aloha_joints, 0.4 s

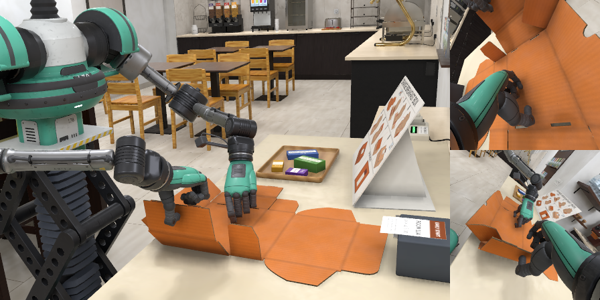R joints 47 54 -55 90 114 -60 -69, 470 -158 105, 3 27 -96, 14 95 27, 27, tips 16 18 106, 16 76 108, 6 44 75, -10 41 66, -21 39 60. L joints 40 29 -53 85 63 -64 -36, 475 60 0, -1 10 -100, -30 95 10, 27, tips 16 -18 106, 16 -75 106, 6 -44 75, -10 -40 66, -22 -39 60. Torso joints 354. Base. Camera 943 -921 495, -43 86 -28, 90 43 -5
[0.701, 0.506, -0.918, 1.486, 1.106, -1.120, -0.628, 0.28, 0.016, -0.018, 0.106, 0.016, -0.075, 0.106, 0.006, -0.044, 0.075, -0.010, -0.040, 0.066, -0.022, -0.039, 0.060, 0.821, 0.947, -0.959, 1.567, 1.989, -1.039, -1.196, 0.28, 0.016, 0.018, 0.106, 0.016, 0.076, 0.108, 0.006, 0.044, 0.075, -0.010, 0.041, 0.066, -0.021, 0.039, 0.060, 0.354, 0.000, 0.000, 0.000]

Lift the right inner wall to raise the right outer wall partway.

[0.702, 0.491, -0.939, 1.451, 1.088, -1.126, -0.631, 0.34, 0.017, -0.017, 0.106, 0.015, -0.086, 0.113, 0.006, -0.044, 0.075, -0.010, -0.039, 0.066, -0.021, -0.040, 0.060, 0.888, 0.833, -1.017, 1.630, 1.857, -0.971, -0.996, 0.27, 0.016, 0.018, 0.106, 0.016, 0.076, 0.108, 0.006, 0.044, 0.075, -0.010, 0.041, 0.066, -0.020, 0.039, 0.060, 0.353, 0.000, 0.000, 0.000]
